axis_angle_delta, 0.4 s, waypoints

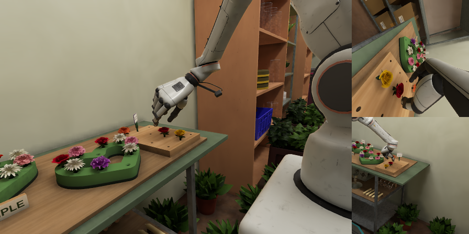R 654 -154 114, 59 -4 -81, 8 100 1, 35, tips 21 28 176, 21 105 178, 9 62 105, -14 57 93, -30 55 84. Base. Camera 92 404 318, 64 -73 -24, -76 -65 -6

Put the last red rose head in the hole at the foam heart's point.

position: 0.1 -0.5 -0.2; rotation: -0.76 0.05 -0.64 0.7; gripper: 3.5; thumb: -0.1 0.0 0.0; index: 0.0 0.0 0.0; middle: 0.0 0.0 0.0; ring: 0.0 0.0 0.0; little: 0.0 0.0 0.0
base: 0.0 0.0 0.0
